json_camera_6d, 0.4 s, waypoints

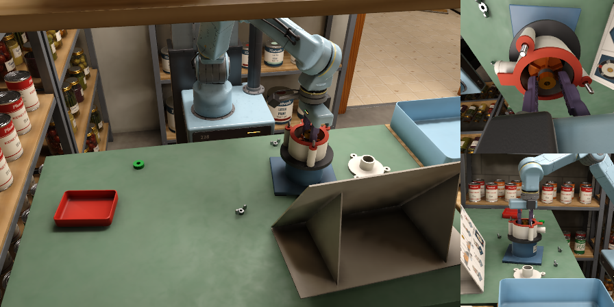R 194 -61 1028, -1 80 61, 27 59 -76, 31. Base. Camera 721, 1 -79 -61
{"arm": {"position": [0.194, -0.061, 1.028], "rotation": [0.964, -0.151, 0.220, 0.267, 0.587, -0.764], "gripper": 0.031}, "base": [0.000, 0.000, 0.000]}

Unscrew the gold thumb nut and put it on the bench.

{"arm": {"position": [0.206, -0.060, 1.026], "rotation": [0.838, 0.342, -0.425, -0.545, 0.502, -0.671], "gripper": 0.031}, "base": [0.000, 0.000, 0.000]}
